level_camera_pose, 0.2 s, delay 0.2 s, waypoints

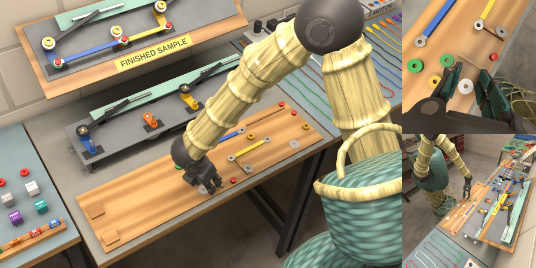R 51 1086 781, 25 93 28, 75 0 -67, 39. Camera 1120, 2 75 66, 100 -3 0
R513772445525593528575500433039

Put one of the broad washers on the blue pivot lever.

R513771445525593528575500433034
